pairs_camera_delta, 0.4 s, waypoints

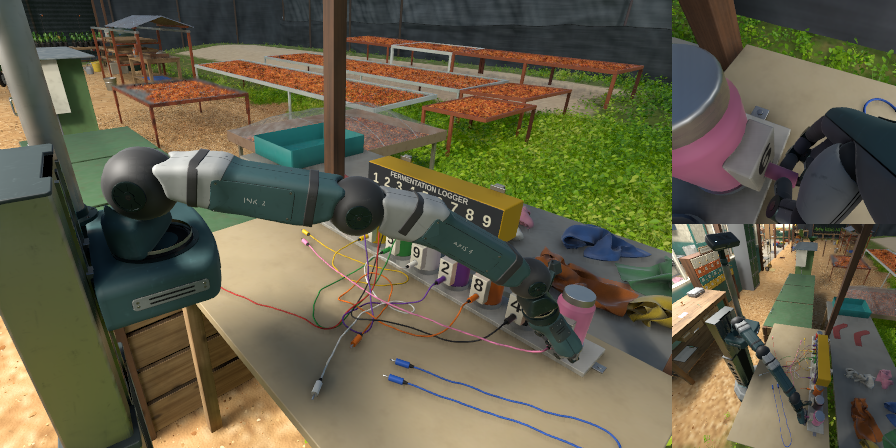R 467 263 886, 17 45 88, 56 69 -46, 0, tips 15 35 105, 18 58 108, 5 40 64. Base. Camera 1540, 0 -89 -46

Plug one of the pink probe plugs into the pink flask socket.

position x=-1 y=-4 z=-7 rotation rx=-0.3 ry=-0.5 rz=-0.7 grip=+17 thumb thumb_x=+0 thumb_y=-14 thumb_z=+1 index index_x=-2 index_y=+15 index_z=-1 middle middle_x=+0 middle_y=+1 middle_z=+5 | base forward=+0 left=+0 turn_left=+0.1
